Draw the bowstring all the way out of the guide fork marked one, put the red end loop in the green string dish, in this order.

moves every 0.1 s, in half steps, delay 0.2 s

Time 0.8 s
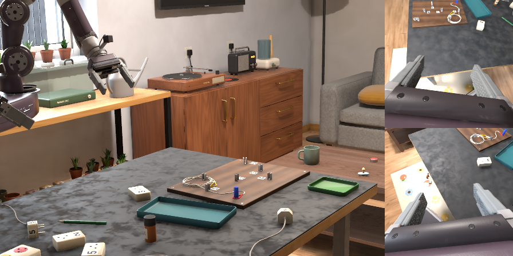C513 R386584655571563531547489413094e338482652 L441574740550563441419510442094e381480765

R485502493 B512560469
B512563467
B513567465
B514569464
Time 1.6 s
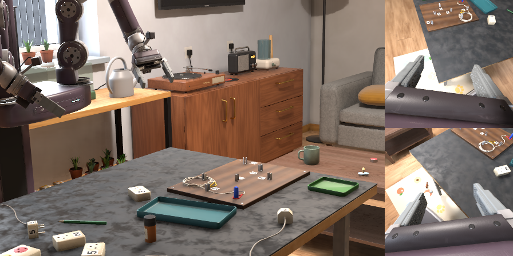C513 R402584692576563516529489405094e352482695 L472574765538563432409510459094e414479799

B514570464
B514566466
B513564467
B512559469
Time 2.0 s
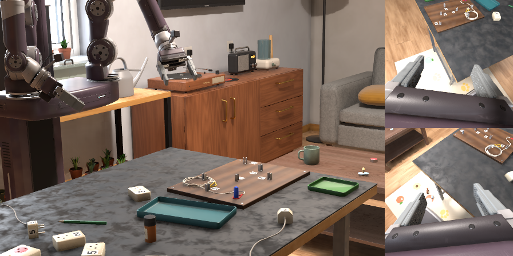C513 R414584711577563508519489402094e365482719 L492574776530563428405510469094e437479816

B511555471
B510548475
B508543478
B507536481
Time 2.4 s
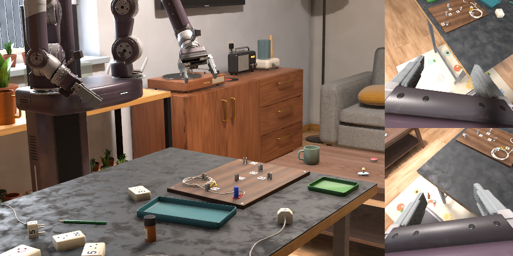C513 R426584725578563501510489401094e378482739 L509574783524563426403510478094e459479828

B506530485
B504522489
B502514493
hold
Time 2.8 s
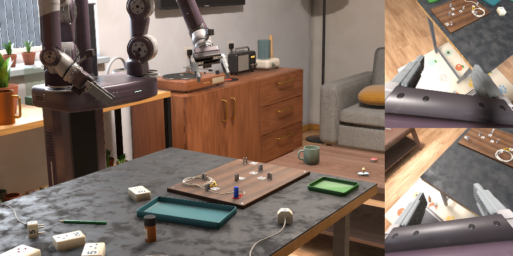C513 R433584733578563497505489401094e387482750 L519574786520563425402510483094e472479835

B500502498
B501502497
B501504495
B501505493
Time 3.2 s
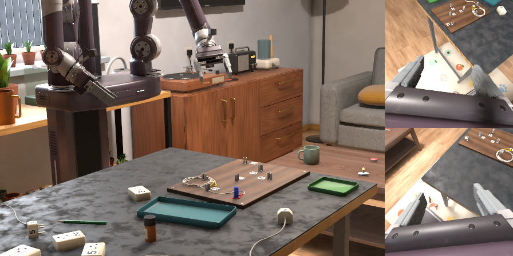C513 R434584734578563496504489401094e389482753 L520574786519563425402510484094e475479836

B501506491
B502508490
B502509488
B502510487
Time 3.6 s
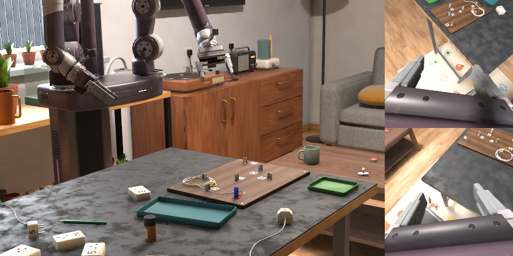C513 R434584735578563495502489401094e389482754 L521574786518563424402510486094e478479836

B502510486
B502510486
B502510486
B502510487
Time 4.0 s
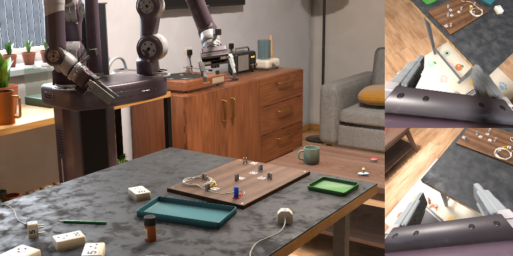C513 R434584736577563492498489401094e390482758 L524574784514563424401510490094e482479836

B502509488
B502509489
B501508490
B501506491
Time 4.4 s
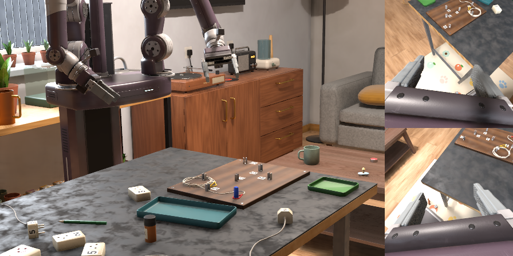C513 R435584738577563489494489401094e392482761 L526574782512563423401510493094e486479836

B501505493
B501503496
hold
B500501499
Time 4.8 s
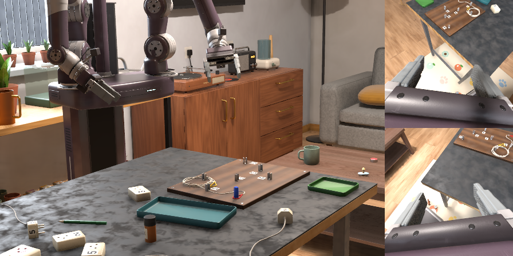C513 R435584739577563487492489401094e392482763 L527574781510563423401510496094e489479835

hold
hold
B500501499
B500502498
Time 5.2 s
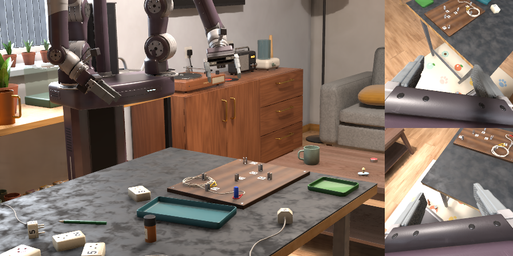C513 R435584739577563487492489401094e393482763 L527574780510563423401510496094e489479835

B500502497
B501502497
B501502496
B501503496
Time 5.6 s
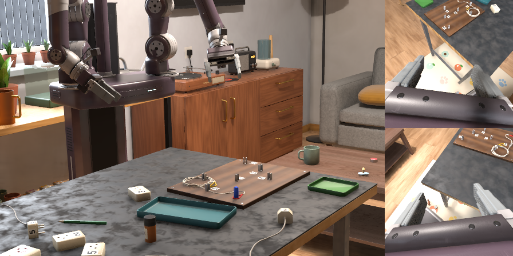C513 R435584739577563486491489401094e393482764 L528574780509563423401510497094e490479835

B500503496
B500504495
B501504495
B501504495
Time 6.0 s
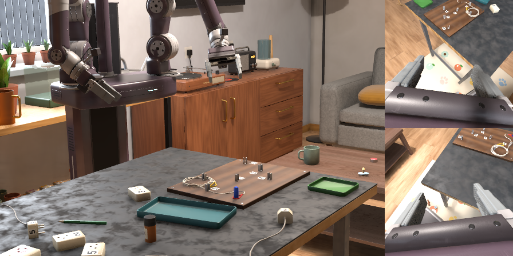C513 R435584740576563485490489401094e393482765 L528574779508563423401510498094e491479835

B501504494
B501504494
B501505494
B501505493
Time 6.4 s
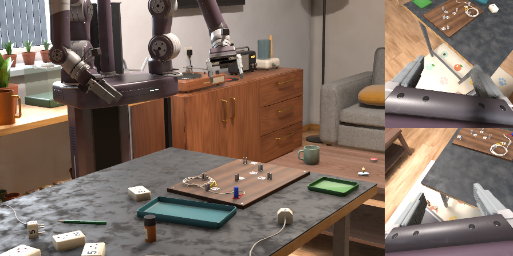C513 R435584740576563484488489401094e394482766 L529574779507563422401510500094e493479835

B501505493
B501505493
B501506493
B501506493
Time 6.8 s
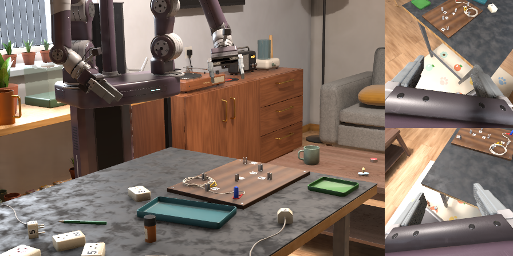C513 R436584741576563483486489402094e395482768 L530574778505563422401510501094e495479834

B501505493
B501505492
B500500501
hold
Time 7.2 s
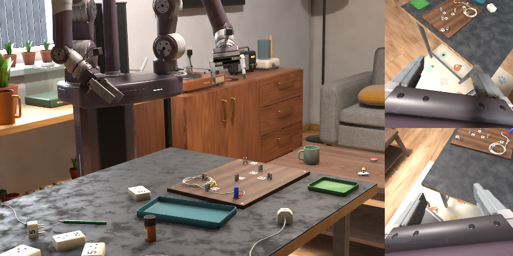C513 R436584742575563481485489402094e395482769 L531574777504563422401510503094e497479834

hold
hold
hold
hold
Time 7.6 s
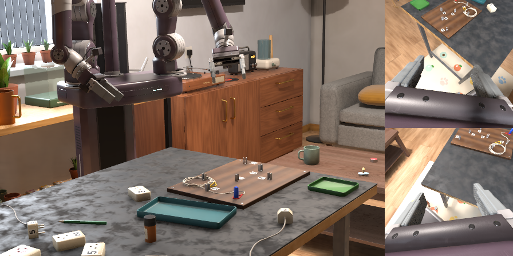C513 R436584742576563481485489402094e396482769 L531574777504563422401510503094e497479834

hold
hold
hold
hold
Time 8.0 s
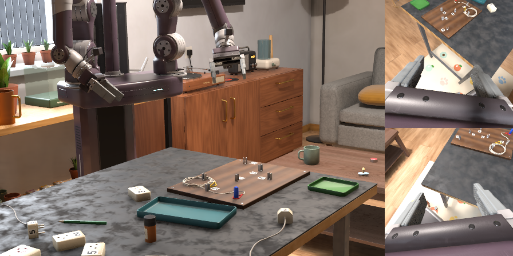C513 R436584742576563481485489402094e396482769 L531574777504563422401510503094e497479834

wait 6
B500499502
B499497505
B499495507
B499495506
B500501499
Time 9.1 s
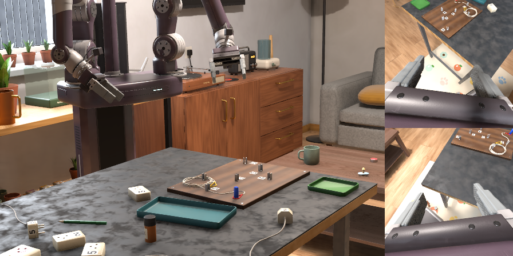C513 R436584742576563482485489402094e395482769 L531574777504563422401510502094e496479834

B498507497
B494515499
B488525501
B483536501
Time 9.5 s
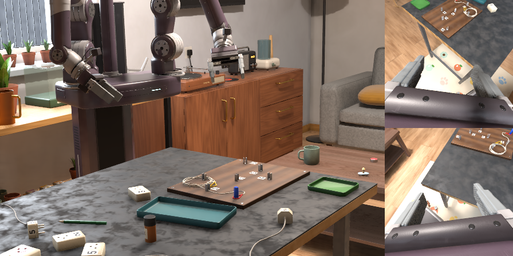C513 R436584742576563482486490402094e396482769 L530574777505563423401510502094e496479835

B479544501
B476552501
B473557501
B472559501
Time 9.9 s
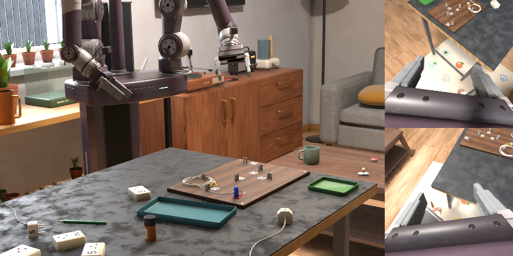C513 R444584756576563483486489402094e403482783 L538574792505563422401510502094e503479849

B472559501
B473558501
B475552501
B478546501
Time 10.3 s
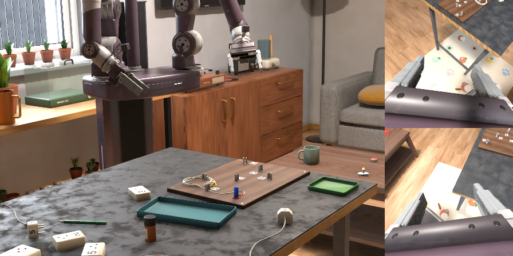C513 R457584780576563483486489402094e416482806 L551574816505563422401510501094e516479873

B483537501
B488526501
B493515501
B498507499
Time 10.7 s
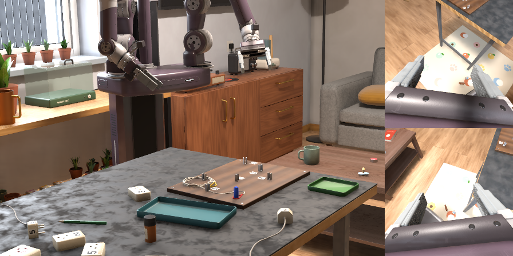C513 R467584798576563483487489402094e426482825 L561574835505563422401510501094e526479892

B501505494
B503510488
B505517481
B506524474
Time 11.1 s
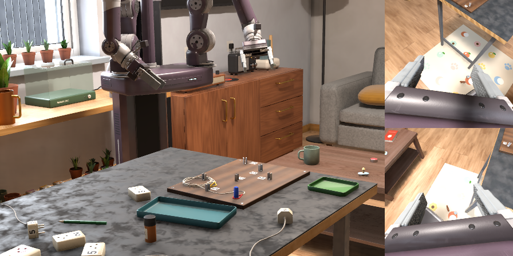C513 R469584803576563483486489402094e429482829 L564574840505563422401510501094e529479896

B508530468
B510536461
B511541455
B513546449
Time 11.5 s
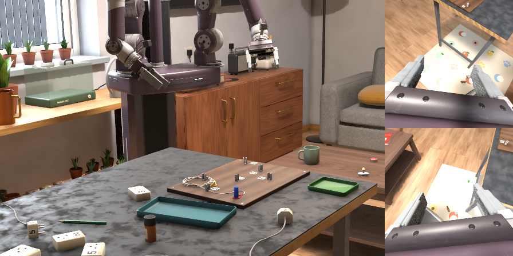C513 R472584806574563477479489403094e434482836 L569574835500563422401510509094e539479895

B514551445
B516556439
B518559435
B520562431
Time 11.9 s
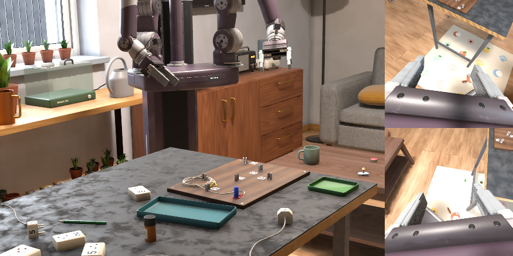C513 R480583815570563466465488407094e445483845 L580574830488562422403510523094e557479889

B520566427
B520567426
B521570424
B522572421
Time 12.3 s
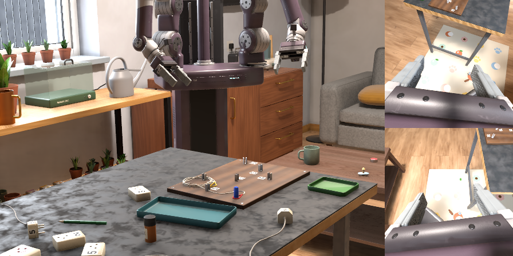C513 R490584819562563453447489416094e462483857 L591574813473563427410510542094e581479878

B522571421
B523572420
B523571421
B522571422
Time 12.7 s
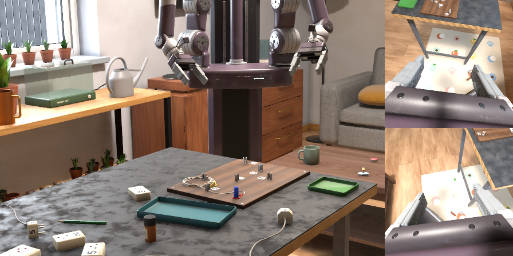C513 R504584823550563440429489430094e485483866 L601574795457563435422510561094e606479860

B522570423
B522569424
B520565429
R488506499 B519562432
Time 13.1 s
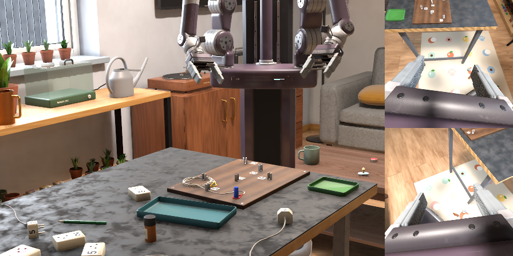C513 R518584825535563430415489448094e511483870 L606574774443563447438510578094e627480833

B517557437
B516555439
B514551445
B513545451
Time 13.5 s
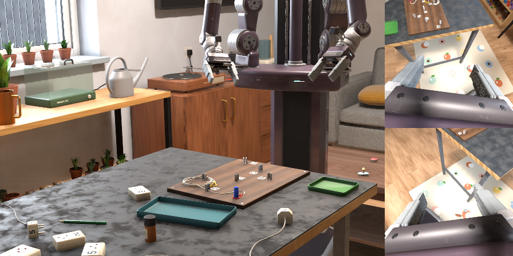C513 R529584823522563425407489464094e532483868 L606574758435563457453510588094e639480810

R495506496 B511540456
B510534462
B508528469
B506522476
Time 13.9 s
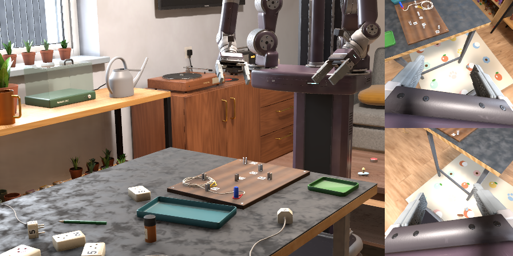C513 R538584820510563423403489479094e548483865 L605574744429563468467510594094e645480791

B504517482
B502511489
B502505495
B506503499
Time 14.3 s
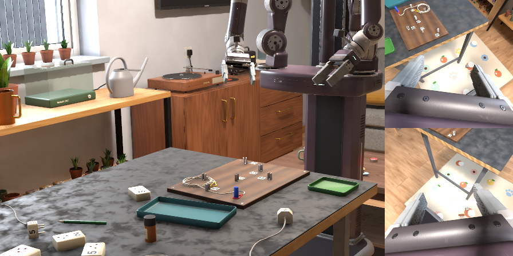C513 R543584817503563422401489487094e556483862 L602574736426563475475510596094e646480781

B515507501
B525513501
B535518500
B543523500
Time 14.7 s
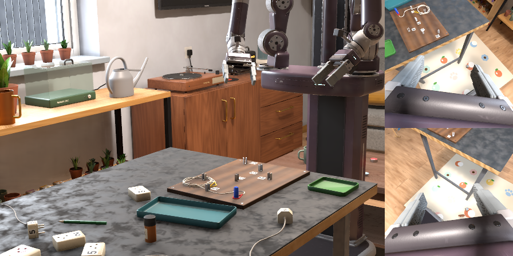C513 R543584815502562422401489489094e556483858 L601573733426563475477511597094e646480776

B550526500
B556529500
B559531500
B561532500
